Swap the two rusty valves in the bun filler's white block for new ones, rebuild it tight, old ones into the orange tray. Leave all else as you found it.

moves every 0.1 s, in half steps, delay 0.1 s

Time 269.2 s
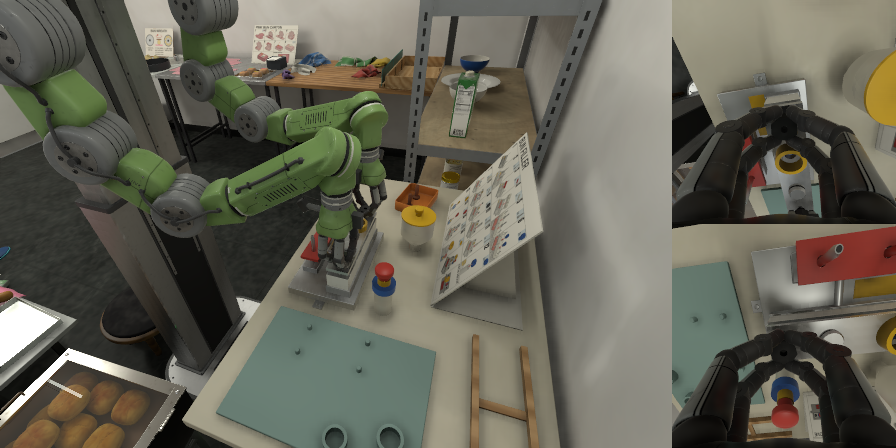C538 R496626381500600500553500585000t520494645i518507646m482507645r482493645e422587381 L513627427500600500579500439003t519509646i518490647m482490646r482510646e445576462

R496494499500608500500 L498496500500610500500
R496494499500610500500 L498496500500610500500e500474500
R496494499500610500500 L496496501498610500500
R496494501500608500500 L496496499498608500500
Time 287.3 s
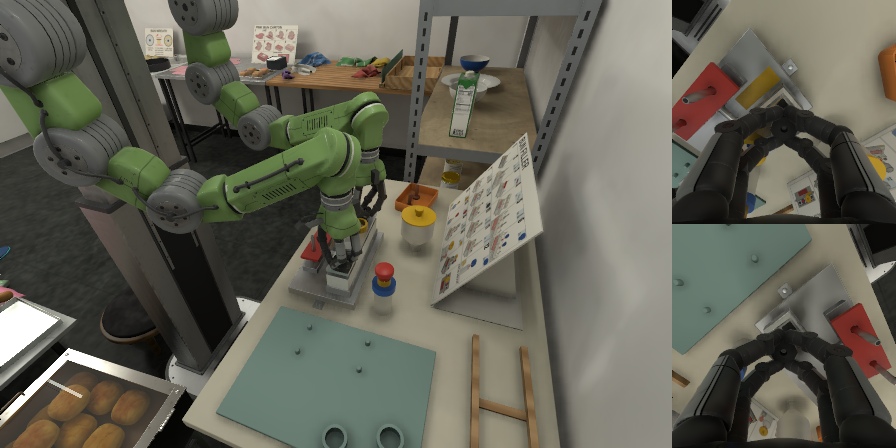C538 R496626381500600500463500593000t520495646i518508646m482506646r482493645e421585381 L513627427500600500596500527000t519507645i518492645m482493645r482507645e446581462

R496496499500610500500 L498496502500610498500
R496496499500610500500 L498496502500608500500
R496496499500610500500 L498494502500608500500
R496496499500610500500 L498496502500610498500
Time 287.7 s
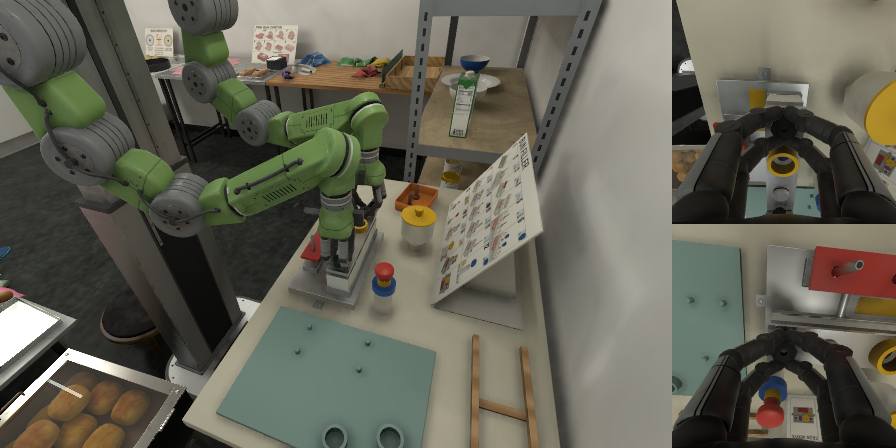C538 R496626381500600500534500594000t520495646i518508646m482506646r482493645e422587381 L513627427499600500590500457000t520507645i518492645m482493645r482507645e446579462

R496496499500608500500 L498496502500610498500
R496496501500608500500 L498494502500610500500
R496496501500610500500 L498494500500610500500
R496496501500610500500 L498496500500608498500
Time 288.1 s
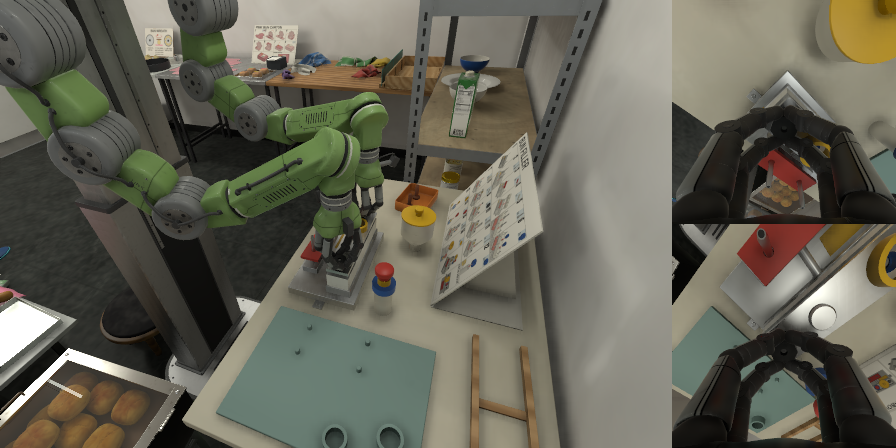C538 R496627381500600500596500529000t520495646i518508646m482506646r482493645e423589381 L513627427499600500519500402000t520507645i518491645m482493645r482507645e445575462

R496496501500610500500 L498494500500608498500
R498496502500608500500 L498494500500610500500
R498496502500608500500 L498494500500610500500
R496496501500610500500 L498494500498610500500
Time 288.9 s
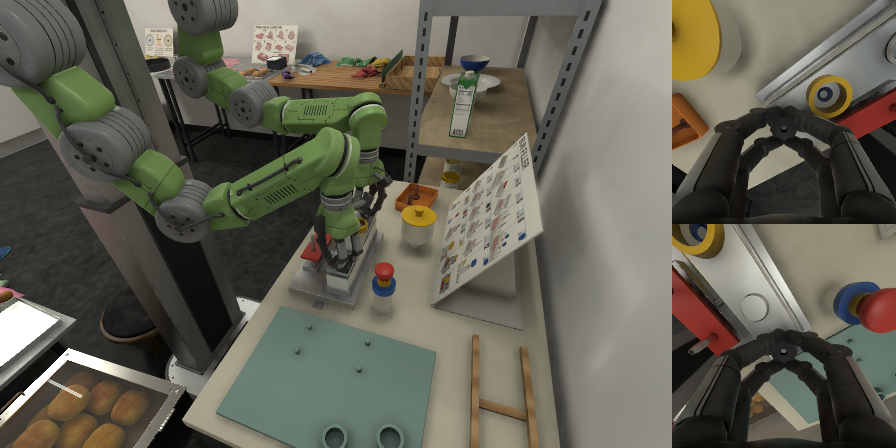C538 R496627381500600500561500421000t520495646i518508646m482506646r482493645e423590381 L513627427500600500415500448000t520507645i518491645m482493645r482507645e444567463

Rt498511494i500484492m500482491r500515492 Lm500515493r500483492
Rt499509495i500486493m500485492r500513493 Lt499492497i500515493m500513494r500485493
R498496502500498500500t499500498i500496497m500496496r500503497 L498494500500498500500t499501499i500505497m500503498r500496497
R498496502500490500500t499490500i500507500m500508499r500492500 L498496500500492500500t499510501i500494500m500492501r500508500
R498496502502480500500t499487501i500511501m500513500r500488501 L496496499500480500500t499512502i500490501m500488502r500512501
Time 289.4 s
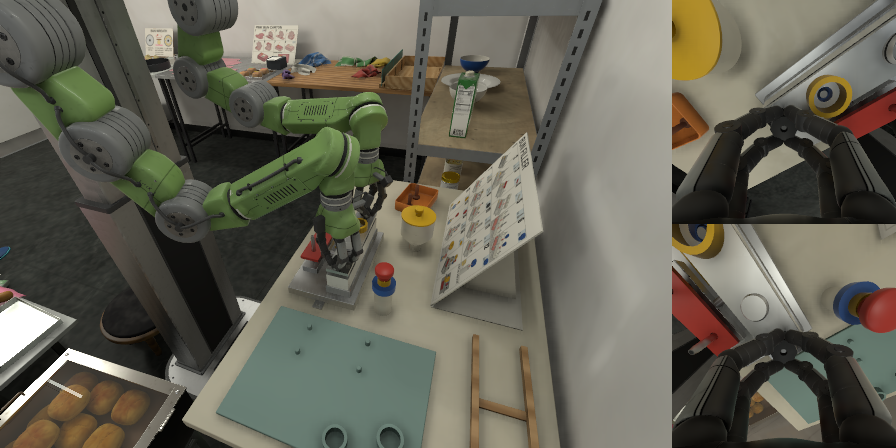C538 R496627381500600500562500421000t520493645i518509645m482507646r482492645e423590381 L513627427500600500415500447002t519508645i518491646m482492645r482508645e445567462

R498496502502456500500t498486501i500511501m500514501r500488502 L496494499500456500500t499512502i500488501m500487502r500513502
R498498500500422500500t499491501i500509501m500512501r500489502 L498498502500422500500t499508501i500490501m500489501r500511501
R498500500500400500500t499497501i500503501m500506501r500496501 L498502502500400500500t500502500m500496500r500504500
R498498500500394500500t500501500m500500501r500499500 L498500500500394500500i500499500m500500499r500501500
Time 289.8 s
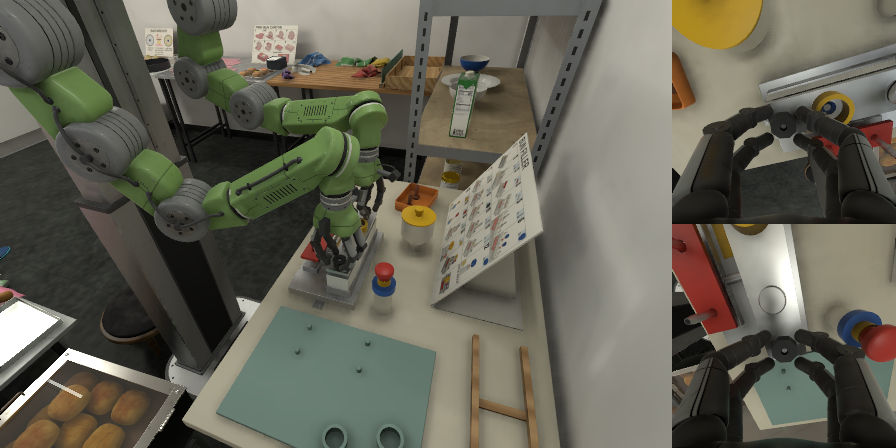C538 R496626381500600500589500454026t518479647i518520646m482521646r482479647e423590381 L513627427500600500446500416026t518521647i518479647m482479647r482521647e445568462

R498500500500392500500i500499500m500498500r500502500 L498500500500392500500i500502500m500502500r500498500
R498498500500392500500m500497500 L498500500500394500500
R496498499500392500500 L498498502500394500500
R498498500500392500500 L498498502502392500500
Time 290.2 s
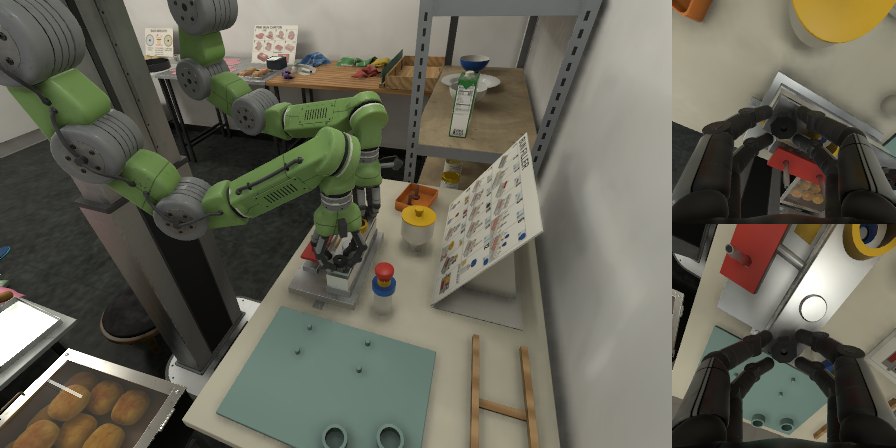C538 R496626381500600500591500543024t518480646i518520647m482520647r482480647e423588381 L513627427500600499532500405024t519520647i518480647m482480647r482518646e445573462

R498500500500394500500 L496500499502392500500
R498498500500394500500 L498500500500394500500
R498498502500392500500 L498498500500394500500
R498498502500392500500 L498498500500392500500
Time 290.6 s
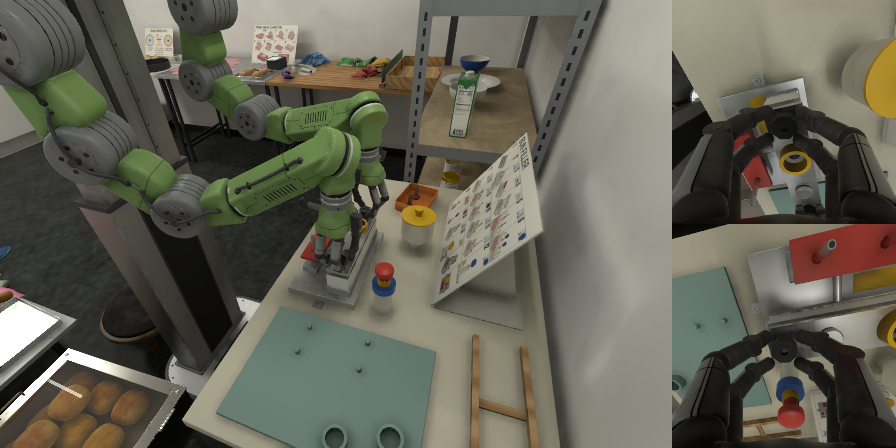C538 R496626381500600500541500591024t518480646i518520647m482519647r482480647e423587381 L513627427500600500586500449024t519520647i518480647m482480647r482519646e445575462

R498498500500394500500 L498500500500392500500
R498500500500394500500 L498498500500394500500
R498498500500392500500 L498498502500394500500
R498498500500392500500 L498498500500392500500
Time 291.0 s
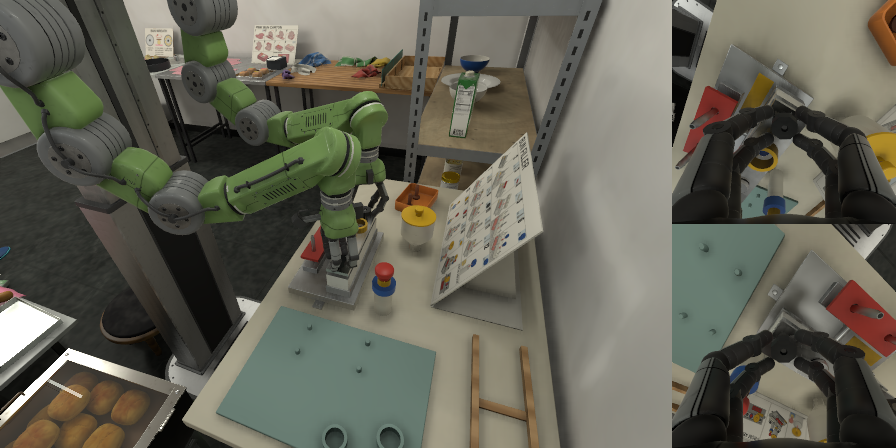C538 R496626381500600500453500588024t518480646i518520647m482519647r482480647e422585381 L513627427500600500593500537024t519520647i518480647m482480647r482519646e446580462

R498498502500394500500 L498500500502392500500
R496500499500394500500 L498500500500394500500
R498498500502392500500 L498500500500394500500
R498498500500394500500 L498498500500394500500
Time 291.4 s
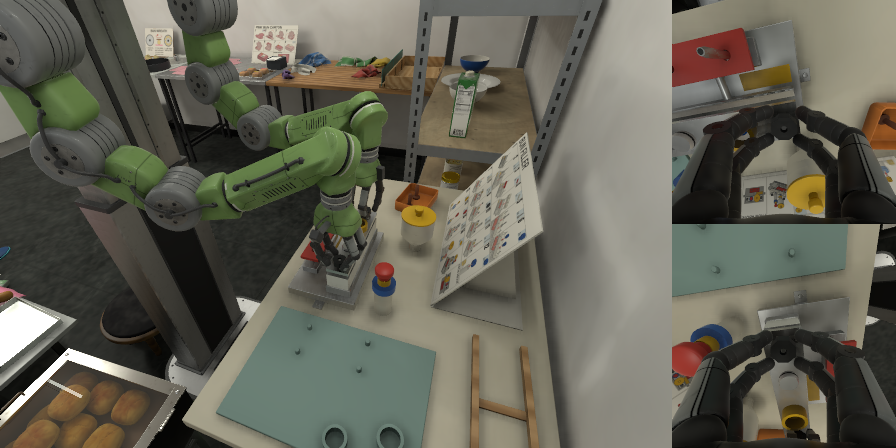C538 R496626381500600500407500537024t518480646i518520647m482519647r482480647e421583381 L513627427500600500546500589024t519520647i518480647m482481647r482519646e446582462

R498498500500394498500 L498498500500392500500
R498500502500392498500 L498498500500392500500
R498498500500392500500 L498498500500392500500
R498498500500394500500 L498500500500394500500
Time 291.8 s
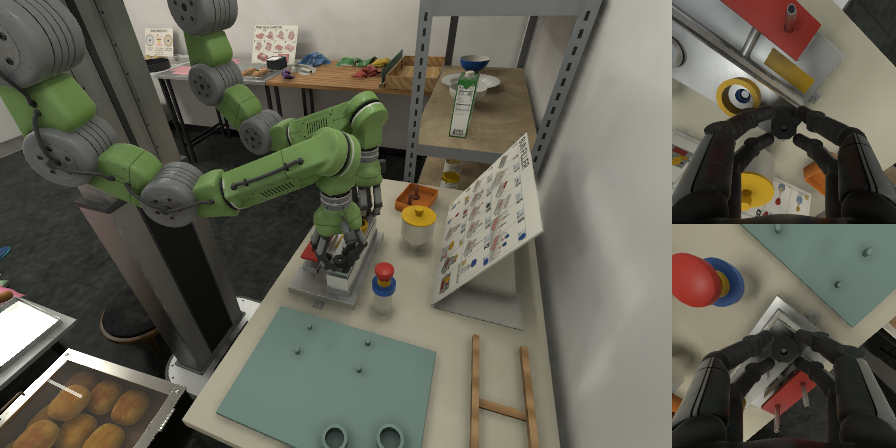C538 R496626382500600500409500458024t518480646i518520647m482519647r482480647e421581381 L513627427500600500468500595022t519520647i518482646m482481647r482519646e447585461

R498498500500394500500 L498500500500394500500
R498500500500392500500 L498498500500394500500
R498498500500392500500 L498498502500392500500
R496498499502394500500 L498498502500392500500
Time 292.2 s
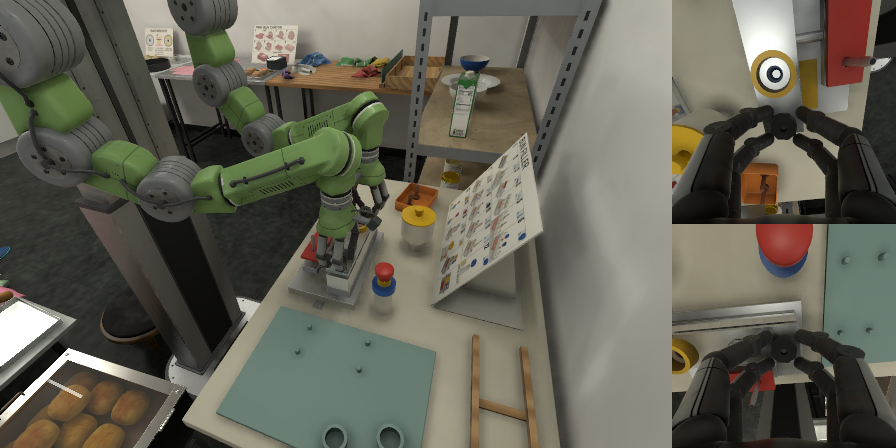C538 R496626381500600500468500405024t518480646i518520647m482519647r482480647e420577381 L513627427500600500409500542023t519520647i518481646m482481647r482519646e448588461

R498498502502394500500 L498498502500394500500
R498498500500394500500 L498498500500394498500
R498498500500416498500 L498498500500418498500
R498498500500460498500 L498498500500460500500
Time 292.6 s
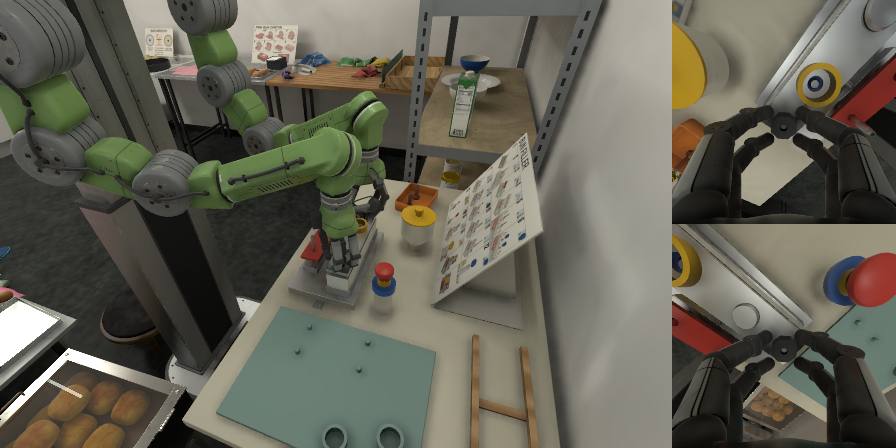C538 R496626381500600500544500410024t518480646i518520647m482519647r482480647e420574381 L513627427500600500406500466023t519520647i518481646m482481647r482519646e449590460

R498500500500490500500
hold
hold
Rt500505500i500495500m500495500r500506500 Lt500495500i500505500m500505500r500496500
R498500502
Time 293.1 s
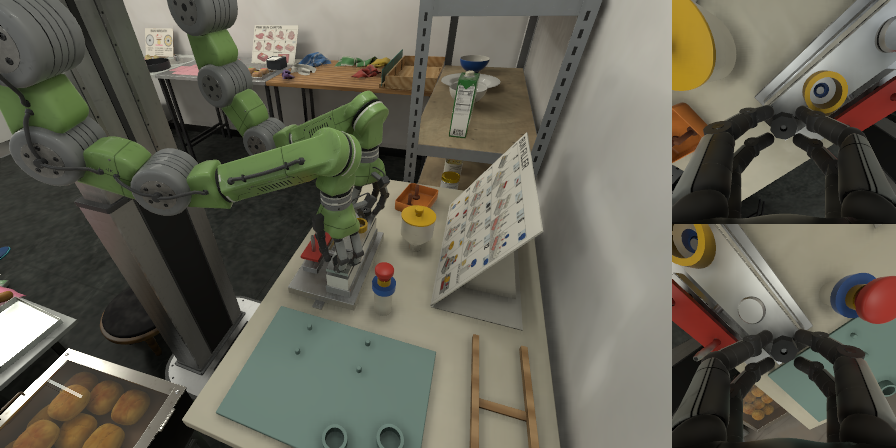C538 R496626381500600500553500415024t518480646i518520647m482519647r482480647e419574381 L513627427500600500410500456023t519520647i518481646m482481647r482519646e449590460

Ri500495500m500495500r500506500 L498500500t500495500m500505500r500496500
Rt500505500i500495500m500494500r500506500 Lt500495500i500505500m500505500r500496500
Rt500505500i500495500m500495500r500506500 Lt500495500i500505500m500505500r500496500
Ri500495500m500494500r500501499 Lt500495500i500505500m500501500r500496500
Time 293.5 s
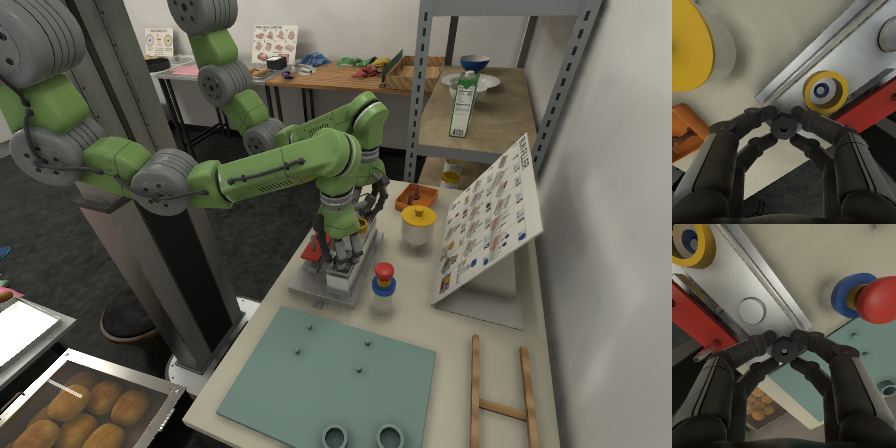C538 R496626381500600500553500415012t518487646i518515647m482513647r482487647e419574381 L513627427500600500410500457011t519513647i518486647m482486647r482514646e449590460

Rt500505500i500500499m500494499 Lt500500499i500505500r500496500
Rt500505500m500493499r500500499 Lt500501499i500501500r500495500
Rt500506499i500501499m500493499 Lt500495498i500505498m500507498r500496498
Rt500502499i500498500m500497499 Lt500489496i500512494m500514494r500489495
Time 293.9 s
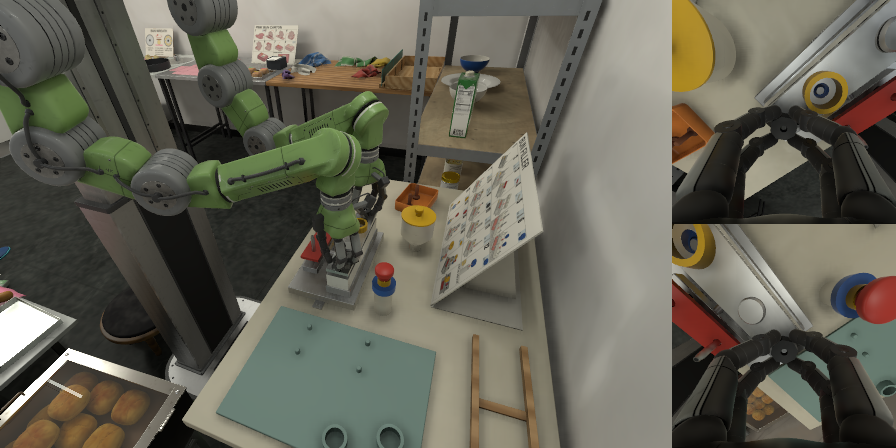C538 R496626381500600500553500415008t518490647i518514647m482511647r482487647e419574381 L513627427500600500410500457008t519513647i518489647m482486647r482512647e449590460

Rt500507497i500490497m500489495r500510497 Lt500488496i500515493m500516493r500487494
Rt500512494i500482493m500482491r500517493
Rt500515492i500479490m500478488r500521490 Lt499492496i500514493m500516493r500486493
Rt499514493m500479489 Lt499494498i500512495m500514495r500489495
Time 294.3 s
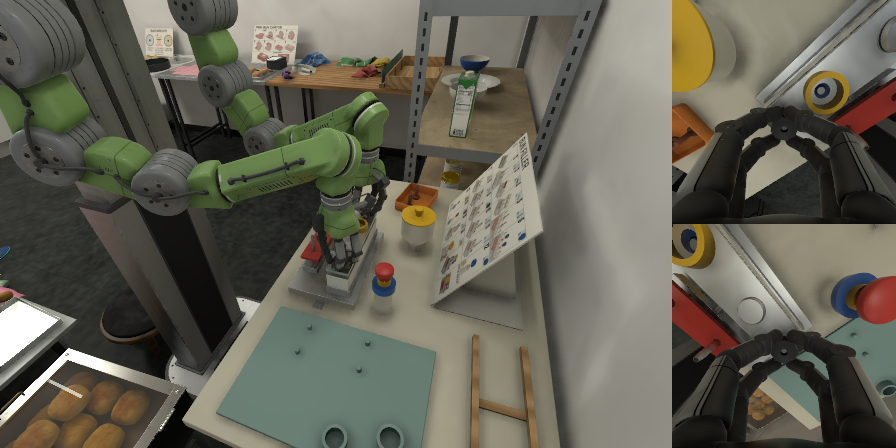C538 R496627381500600500553500415002t519492647i518510646m482508647r482491646e419574381 L514627427500600500410500457000t519507645i518492646m482489646r482510646e449590460

Ri500483492 Lr500489495
L496498501m500512495
Lt499493496i500514493m500514493r500487494
Lt499494497i500513494m500513494r500488495
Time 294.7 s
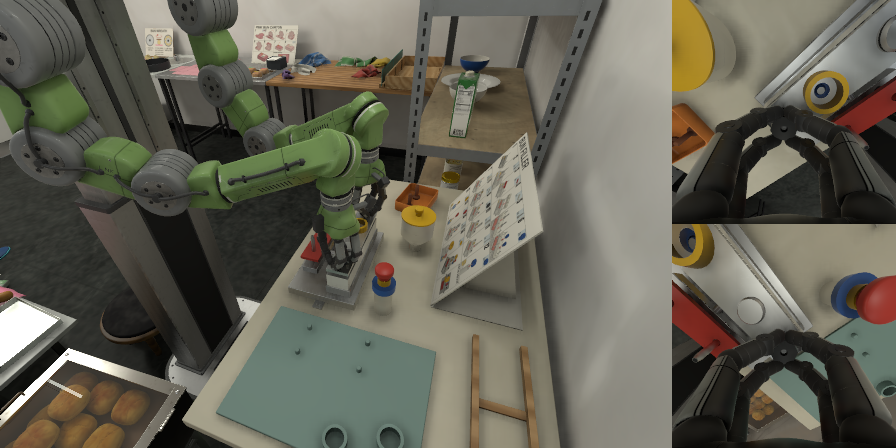C538 R496627381500600500553500415000t520494645i518509645m482507646r482492645e419574381 L513627427500600500410500457000t519506645i518492646m482491646r482509645e449590460

Lt499492496i500515493m500515493r500486494
Lt499491496i500516492m500516493r500485493
R498498502500524500500 L496498499500524500500t499490495i500517491m500517492r500484492
R498498502500564500500 L496498499500564500500
R498496502500592500500 L496498499500594500500
R498496502500602500500 L496498499500604500500
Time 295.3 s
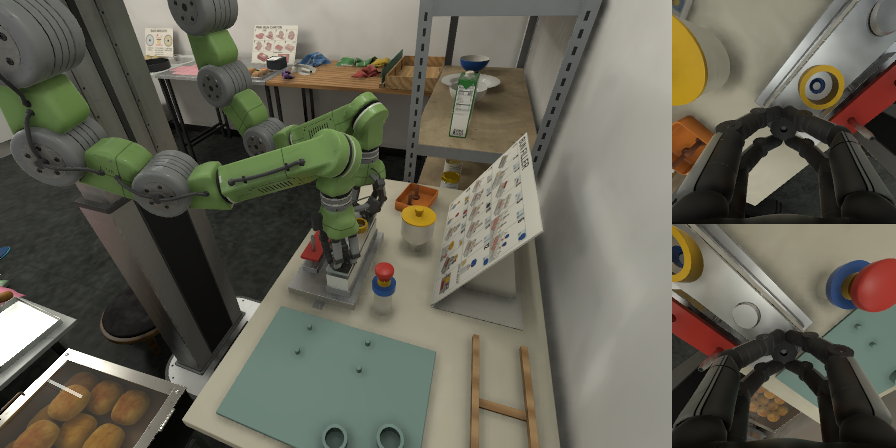C538 R496627381500600500533500406000t520494645i518509645m482507646r482492645e419575381 L513627427500600500403500477000t519506645i518492646m482491645r482508645e448590460

R498498502500604500500 L496498499500604500500
R498496502500604500500 L496498501500604500500
R498496500500604500500 L496496501500606500500
R498496500498604500500 L496496499500606500500
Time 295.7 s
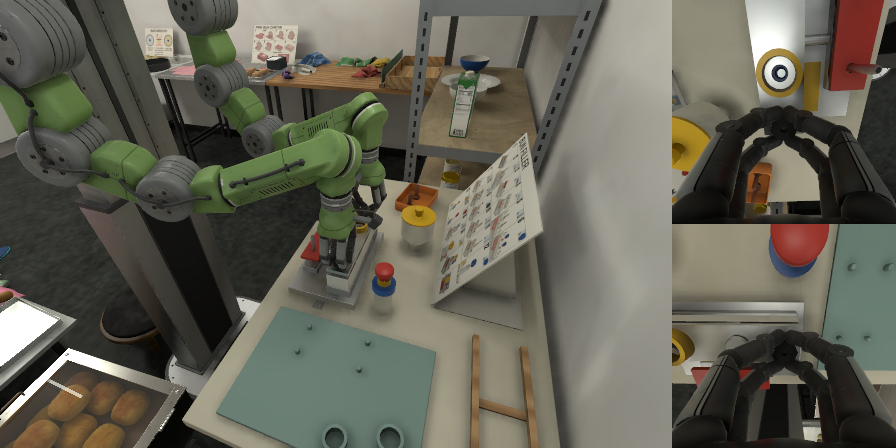C538 R496627381500600500459500409000t520494645i518509645m482507646r482493645e420578381 L513627427500600500414500552000t519505645i518492645m482492645r482508645e448588461

R498496502498604500500 L496498499500604500500
R498496502500602500500 L496496499500604500500
R498496500500602500500 L496496499500606500500
R498496500500602500500 L496496501500604500500
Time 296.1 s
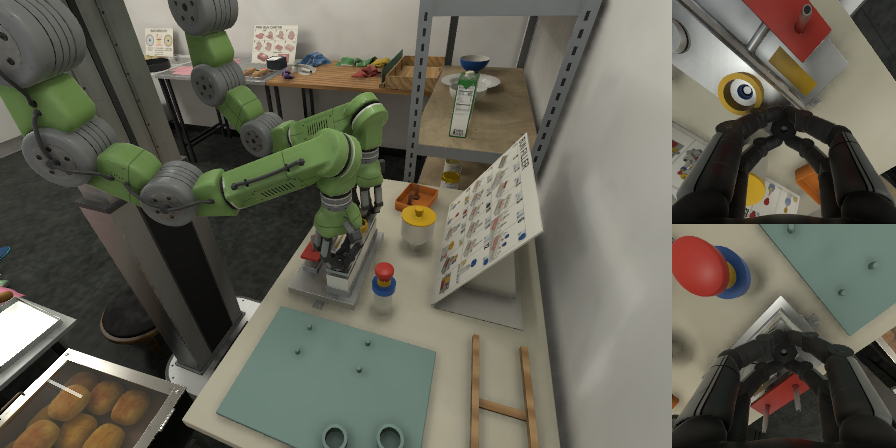C538 R496627381500600500407500464000t520494645i518509645m482507646r482493645e420580381 L513627427500600500476500597000t519506645i518492645m482492645r482508645e447586461

R498496500498602500500 L496496501500604500500
R498496500500602500500 L496496499500604500500
R496496499500602498500 L496496499500604500500
R496496499500602500500 L496496501500604500500
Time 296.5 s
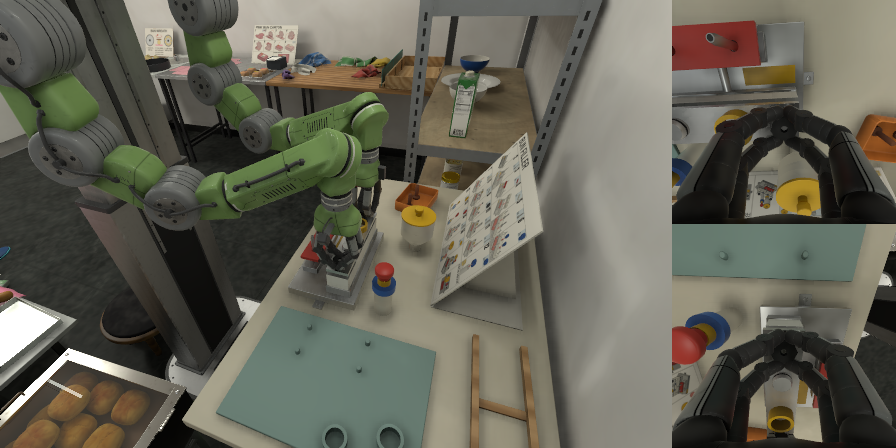C538 R496627381500600500412500548000t520494646i518508645m482507646r482493645e421584381 L513627427500600500560500580000t519506645i518492645m482492645r482509645e447583461

R498496500500602500500 L496496501500604500500
R498496500500604500500 L498496502500604498500
R496496499500604500500 L496496499500606498500
R496496499500602500500 L498496500500606500500
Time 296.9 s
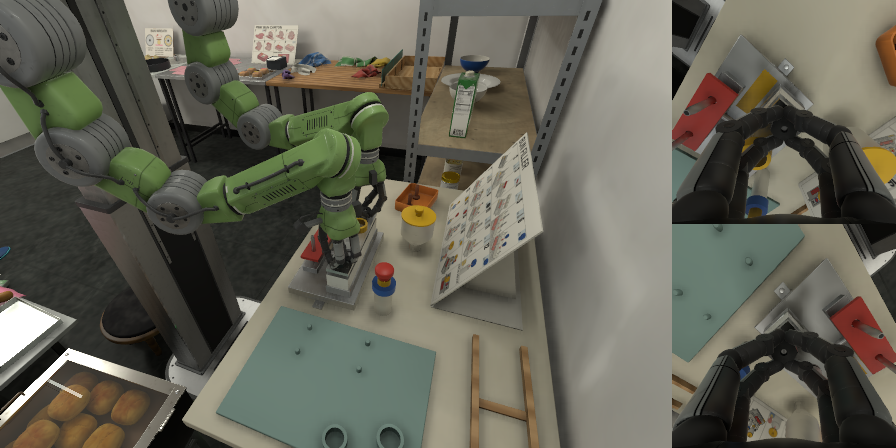C538 R496627381500600500461500592000t520494646i518508645m482507646r482493645e421585381 L513627427500600500597500525000t519506645i518492645m482492645r482509645e446581462

R496496499500602500500 L498496500500604500500
R496496499500602500500 L496496499500604500500
R496496501500602500500 L496496499500604500500
R496496501500602500500 L496496499498602500500
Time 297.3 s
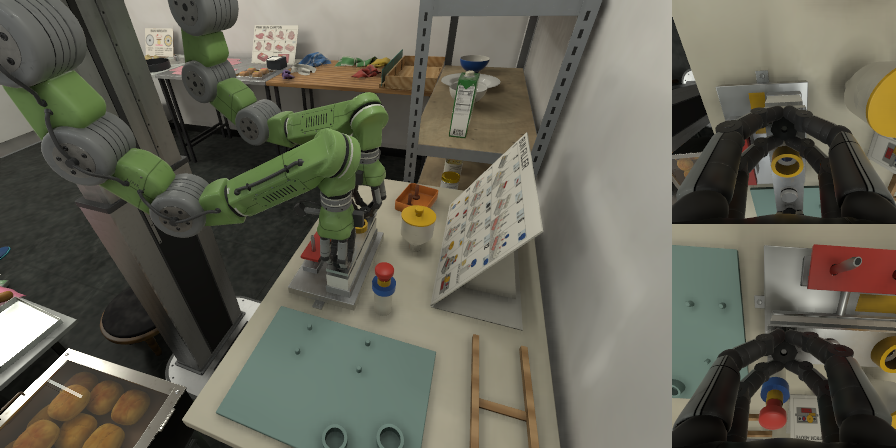C538 R496627381500600500537500593000t520494646i518508645m482507646r482493645e422587381 L513627427500600500586501449000t519506645i518492645m482492645r482509645e446578462

R496496501500598500500 L496496499498598498500
R496496501500590500500 L496496499500592498500
R496496501500582500500 L496496499500582500500
R496496501500572500500 L496496499500572500500
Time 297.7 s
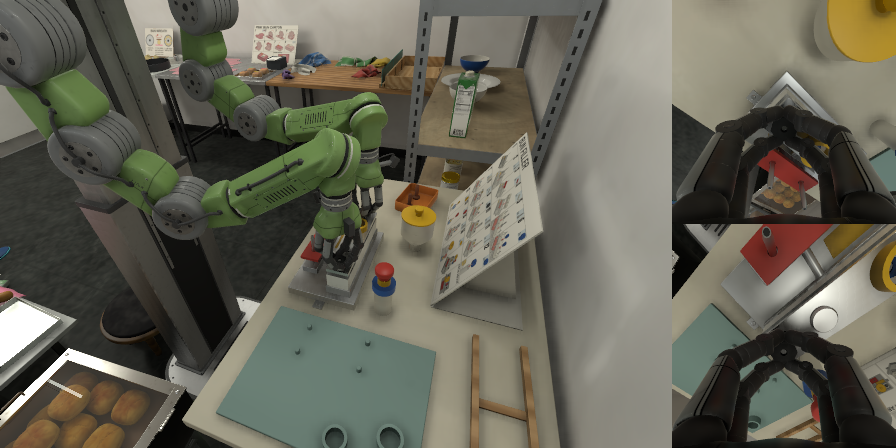C538 R496627381500600500589500545000t520494646i518508645m482507646r482493645e422589381 L513627427500600500529500404000t520505645i518492645m482493645r482509645e445575462

R496496501500564500500 L496496499500564500500
R496496501500556500500 L496496499500556500500
R496496501500550500500 L496496499500550500500
R496496501500546500500e504502501 L496496499500546500500e500470500
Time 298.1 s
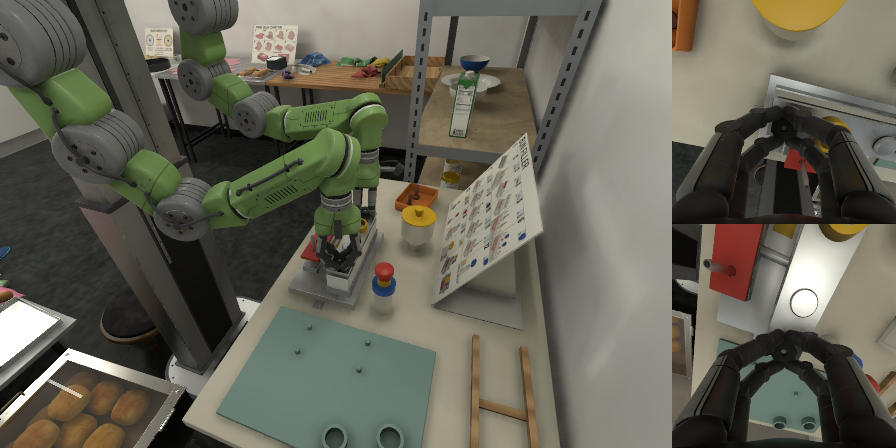C538 R496627381500600500600500498000t520494646i518508645m482507646r482493645e423589381 L513627427500600500481500402000t520505644i518491646m482493645r482509645e445573462

R496496501500542500500 L496496499498542500500
R498496502500536500500 L496496499498536500500
R498494502500528498500 L496496499500528500500
R498494502500518498500 L496496499500518500500
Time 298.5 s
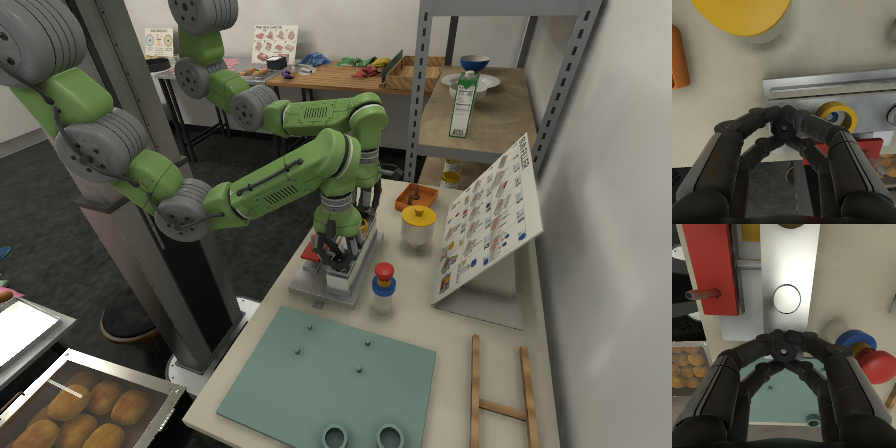C538 R496627381500600500595500468000t520494646i518508645m482507646r482494645e423590381 L513627427500600500452500412000t520503644i518491646m482494645r482509645e444569463

R498496502500512500500 L496496499500512500500
R498494502500510500500 L496496499500508500500
R498494502500510500500 L496496499500508500500
R498494502500510500500 L496496499500508498500
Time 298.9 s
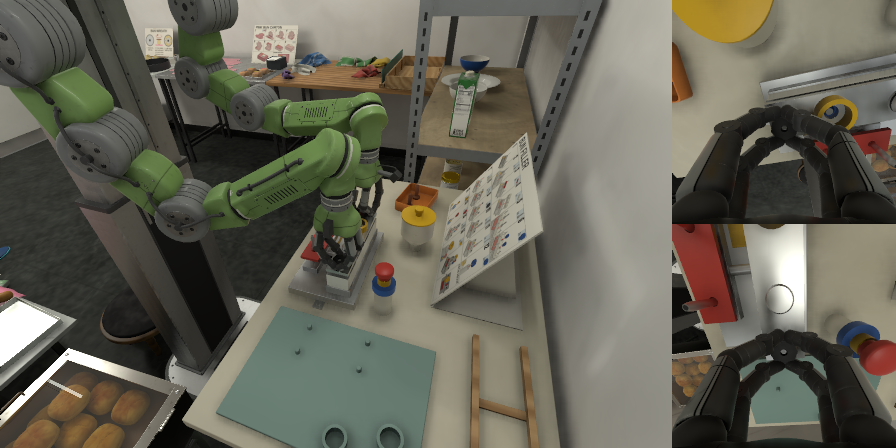C538 R496627381500600500591500459000t520494646i518508645m482507646r482494645e423590381 L513627427500600500444500417000t520503644i518490646m482494645r482509645e445569462

L496496499500508498500
hold
hold
Rt499512494m500481490r500514493 Lt499494497
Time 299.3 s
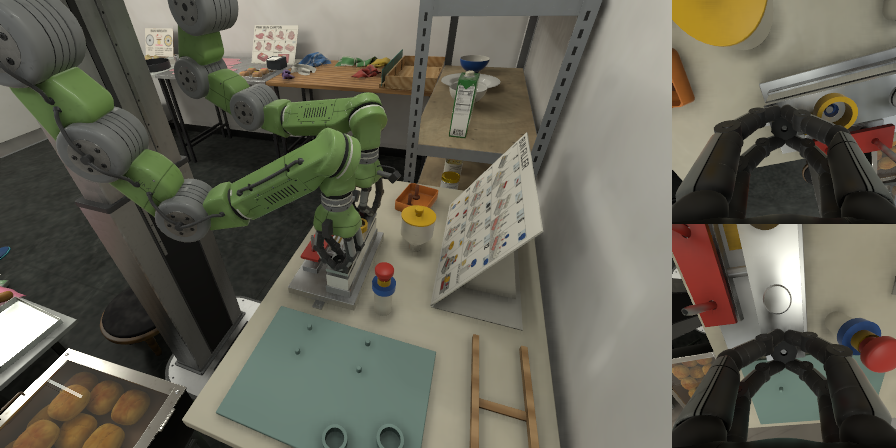C538 R496627381500600500589500455000t520494646i518507645m482507646r482494645e423590381 L513627427500600500440500420000t521503644i518490646m482495645r482509645e444569463

Rt499502498i500496497m500492496r500503498 Lt499508503i500504499m500498500r500498499
Rt499482501i500516501m500515500r500483502 Lt499536506i500473504m500468505r500528504
Rt499470501i500531502m500531501r500468502 Lt498555504i500451502m500447503r500549502
R496496501t499467500i500534501m500533500r500466501 Lt499553500i500447499m500443500r500550500
R496500499500502500500t500479500i500526501m500525500r500473500 L496500497t499539496i500466496m500464496r500532497
Rt500492499i500510499m500511499r500489499 Lt499540494i500487497m500486497
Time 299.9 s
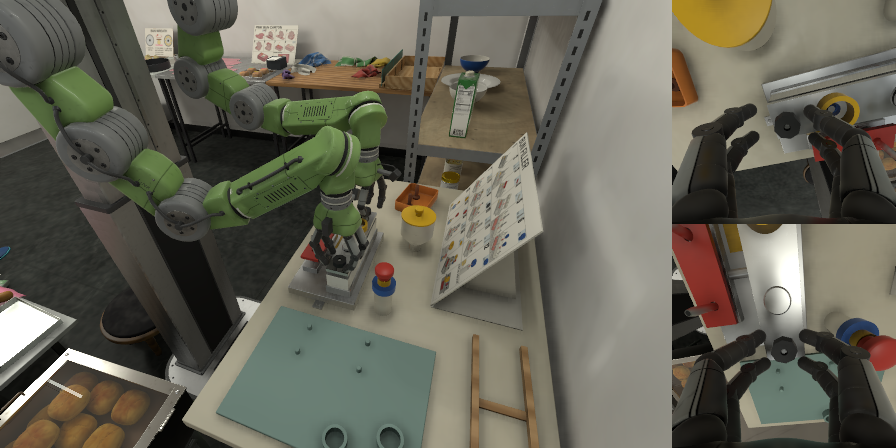C538 R496626382500600500589500455048t519467647i518531647m482530647r482470647e423590381 L514627428501600501440501420064t519532649i518452650m482452650r482548649e444568463

Rt500499500i500502500m500502500r500498500 Lt498541493m500497499r500504499
Lt499544491m500501500
Lt499546489
Ri500499500 Lt500548488
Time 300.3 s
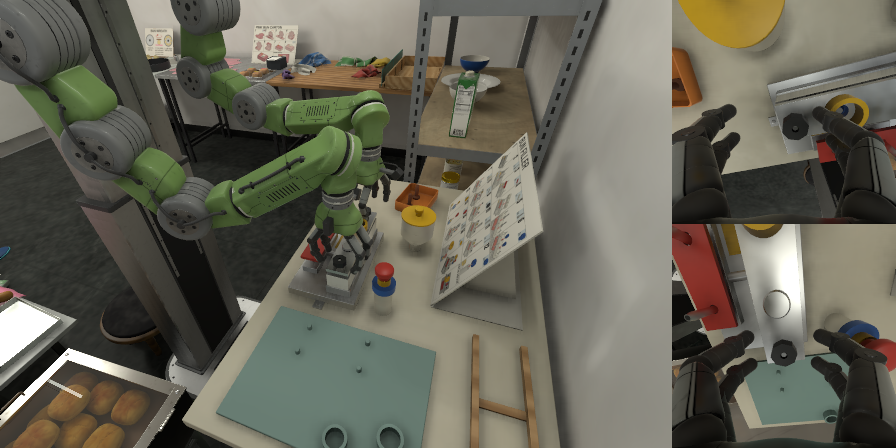C538 R497627382500600500589500454066t519459646i518541646m482540647r482459646e423590381 L516627430501600501441502420085t518539647i518439647m482438646r482561647e445568463

hold
hold
R495498495
hold
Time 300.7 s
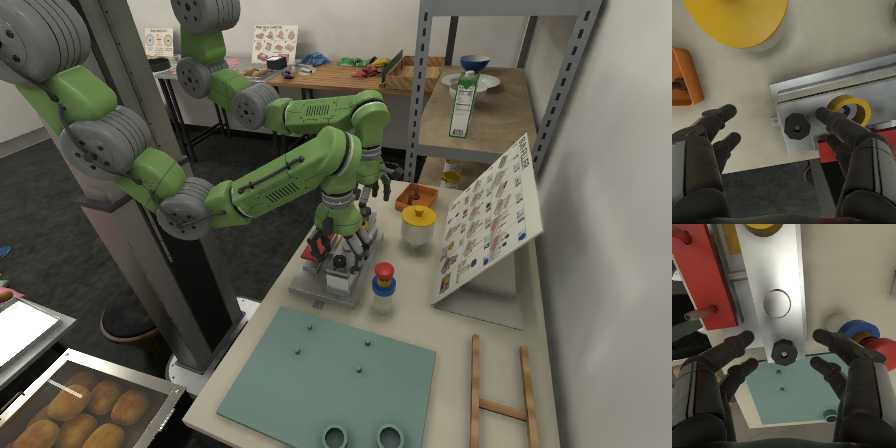C538 R497627382500600499589500454065t519460646i518540646m482540647r482460646e423590381 L516627430502600501441502419088t518542646i518439647m482439646r482561647e445568463

hold
hold
Lt501546489
hold
hold
hold
hold
hold
hold
hold
hold
hold
hold
hold
hold
hold
Lt501546489
hold
hold
L479500477
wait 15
R495496495502496498500 L479500477497500504500
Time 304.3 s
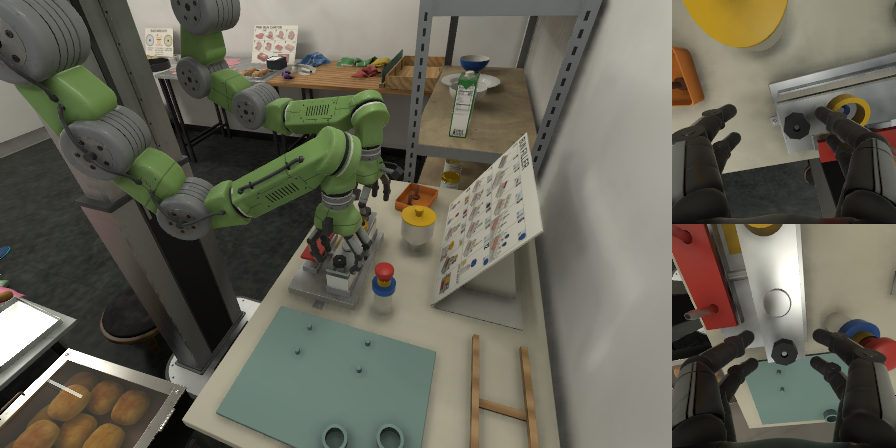C538 R496627382500600499589500454065t519460646i518540646m482540647r482460646e423590381 L516627430502600501441502419087t519542646i518439647m482439646r482561647e445568463

R495492495502476498500 L479494477497480504500
R495484493500458500500 L479486477497462504500
R497470493500466500500 L483474477498470502500
R503458492500480500500 L493458477498484502500
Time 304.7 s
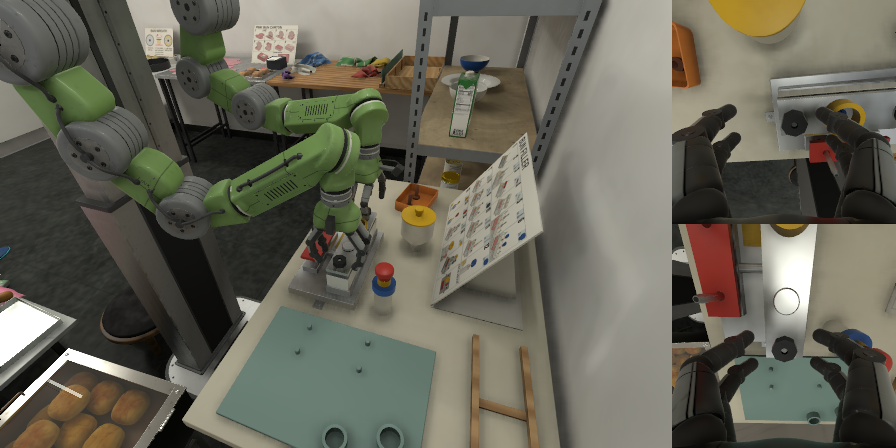C538 R496624382500600500596500473065t519460646i518540646m482540647r482460646e423589381 L514625430501600501457502410090t518544646i518439647m482439646r482560647e445569463

R516456486500466500500 L513460480498470502500t500527493
R531458482500442500500 L536464489500448502500t499486506
R547468483500420500500 L554472494500428500500t499479508
R555478482500406500500 L561480495500416500500t500481507
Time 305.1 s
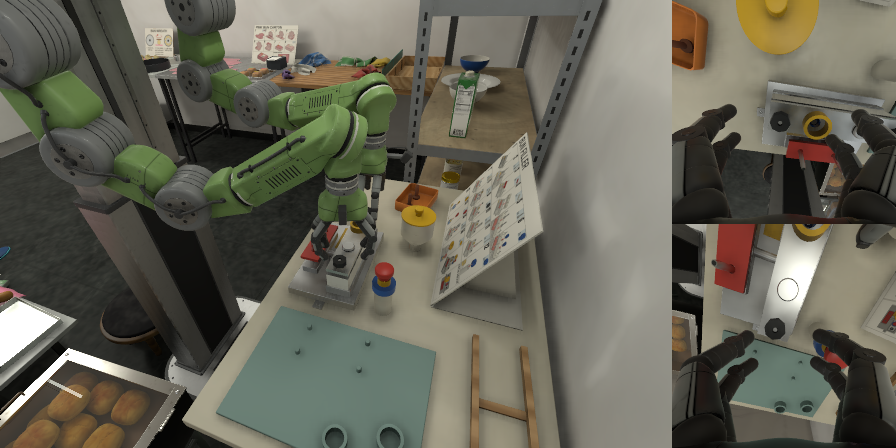C538 R501615378500600500600500506065t519460646i518540646m482540647r482460646e428582380 L518616425500600500484500401121t519575642i518439647m482439646r482561647e449566460

R558484479500398500500 L564486494498408500500
R554490476500398498500 L562488489498406498500
R546498475500408498500 L561494485500408498500
R538504477500422498500 L559498485500410498500
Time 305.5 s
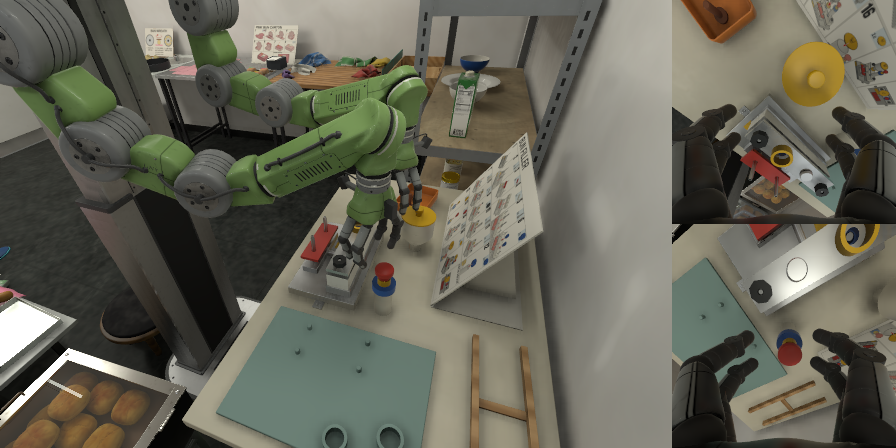C538 R514613374499600500569500572065t519460646i518540646m482540647r482460646e439574378 L533614423499600500551500414107t519561646i518439647m482439646r482561647e462564456

R527508484500442498500 L554502488500420498500
R518512491500462498500 L546508491500432498500
R509508497500482498500 L531512495500450498500
R500502500498494498500 L518514499500466498500
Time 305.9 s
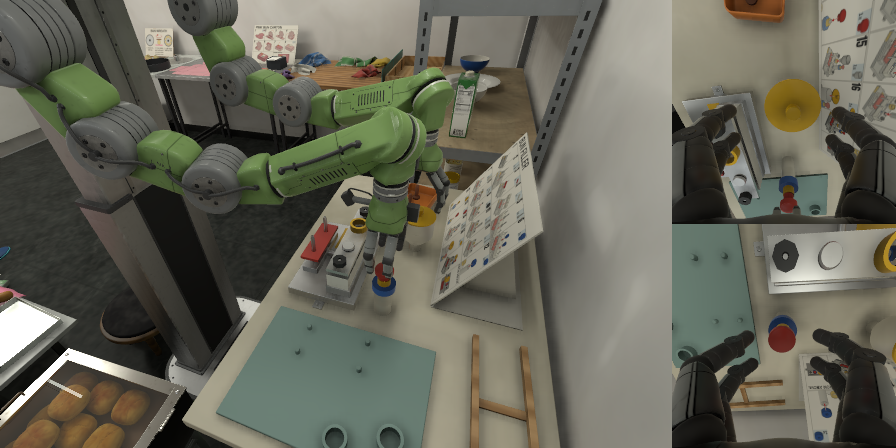C538 R520616370500600501536500593065t519460646i518540646m482540647r482460646e445570376 L545616421499600500591501458107t519561646i518439647m482439646r482561647e475563451

L506508499498484498500
L500502500498496498500
hold
L498498500
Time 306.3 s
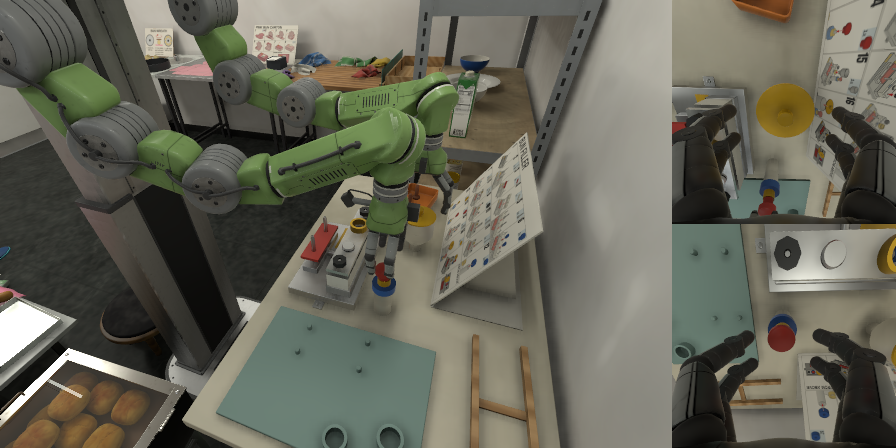C538 R520616371500600500535500594065t519460646i518540646m482540647r482460646e444570377 L547617420500600500594500465107t519561646i518439647m482439646r482561647e476563451

hold
hold
hold
L496496499
hold
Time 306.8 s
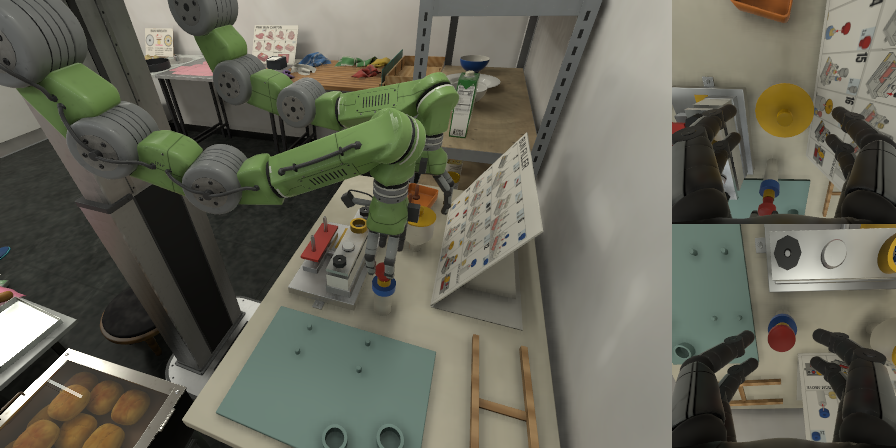C538 R520616371500600500535500594065t519460646i518540646m482540647r482460646e444570377 L547617420500600500593500465107t519561646i518439647m482439646r482561647e476563451

hold
hold
R498512500 L498514500
R496528499 L500532500
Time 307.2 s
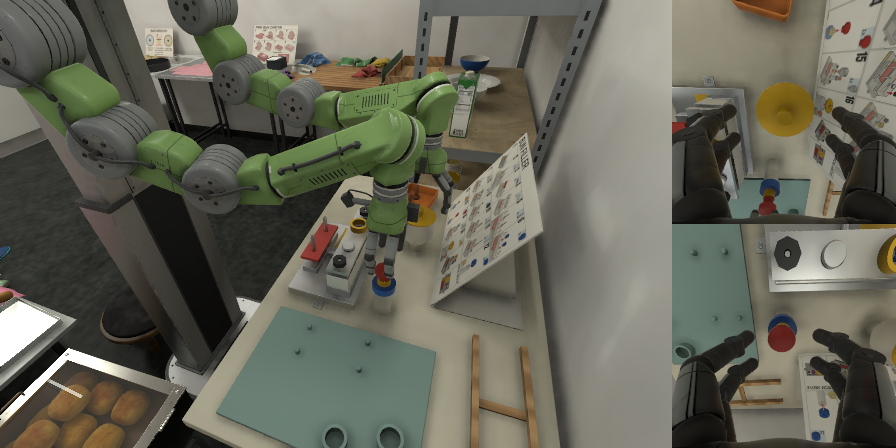C538 R520616371500600500535500594065t519460646i518540646m482540647r482460646e444570377 L547617420500600500593500464107t519561646i518439647m482439646r482561647e476563451

R496542497e498520498 L500546500
R496552497e498524498 L498554502
R496562497 L496556501
R496562497 L498548500
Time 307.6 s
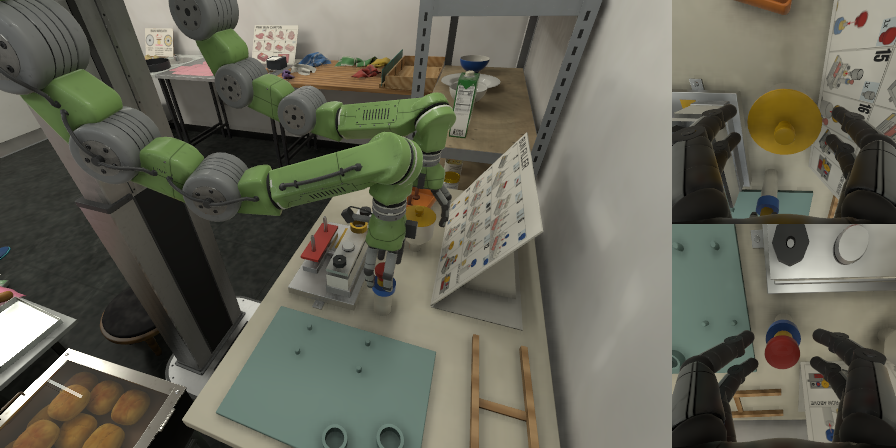C538 R520626370500600500535500594065t519460646i518540646m482540647r482460646e443575376 L547628420500600500593500464107t519561646i518439647m482439646r482561647e476568451

R496556499 L498536500
R496548501 L496524499
R496534501 L498512502
R496524501
